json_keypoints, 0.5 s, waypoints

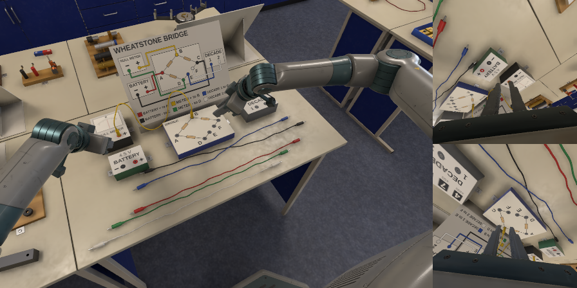R 737 -74 141, 49 25 -84, -60 79 -12, 24. L 756 326 157, 49 -25 -84, 61 78 12, 24. Base. Camera 171 249 828, 51 -29 -81, -46 -89 3
{"right": {"points": [678.0, -104.0, 241.0, 750.1, -91.7, 143.3, 723.3, -56.6, 138.1]}, "left": {"points": [697.8, 356.4, 257.3, 769.5, 343.3, 159.5, 742.6, 309.0, 154.2]}, "base": [0.0, 0.0, 0.000]}

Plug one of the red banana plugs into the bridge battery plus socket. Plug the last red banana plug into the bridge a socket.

{"right": {"points": [624.7, -185.7, 251.6, 663.9, -212.6, 139.2, 626.0, -191.3, 129.7]}, "left": {"points": [633.0, 296.5, 260.1, 674.4, 321.6, 148.1, 636.4, 302.0, 138.2]}, "base": [0.0, -0.1, 0.000]}
